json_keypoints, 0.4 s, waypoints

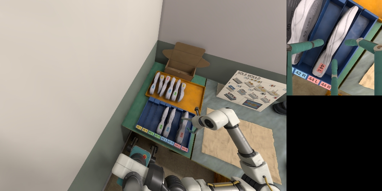R 483 -236 135, 9 9 -99, -2 -100 -9, 57, tips 0 -35 200, 30 18 200, -30 18 200. Base. Camera 224 17 904, 40 19 -90, 41 -91 -1
{"arm": {"points": [472.6, -246.4, 253.5, 484.2, -197.3, 138.0, 482.6, -274.1, 131.0], "thumb": [0.0, -35.4, 199.5], "index": [29.7, 17.9, 199.5], "middle": [-29.8, 17.9, 199.7]}, "base": [0.0, 0.0, 0.000]}

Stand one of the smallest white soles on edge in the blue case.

{"arm": {"points": [550.1, -212.9, 263.7, 589.2, -183.9, 147.3, 533.4, -237.7, 141.2], "thumb": [0.0, -35.6, 199.5], "index": [30.7, 17.9, 199.5], "middle": [-29.6, 17.9, 199.8]}, "base": [-0.1, -0.1, 0.000]}
